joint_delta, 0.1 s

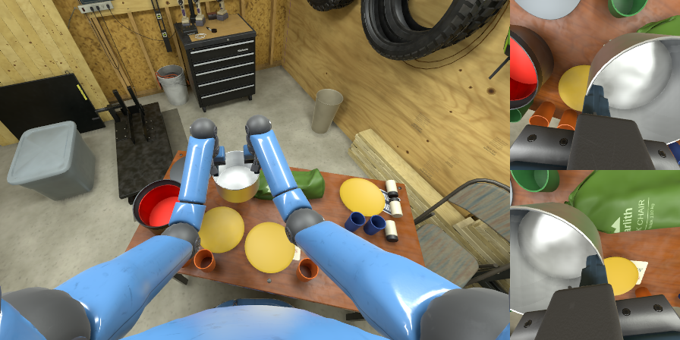R joints -22 36 73 0 -107 17, 602 -7 246, 2 2 -100, 9 -100 -1, 0. L joints -7 28 87 0 -113 12, 589 150 246, 3 -1 -100, 8 -100 1, 0. Torso joints 784. Base. Head 0 54. Camera 104 -1 927, 59 0 -81, 0 -100 0

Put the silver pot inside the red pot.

R494504494488498504501 L511497504496497491500 B500515524
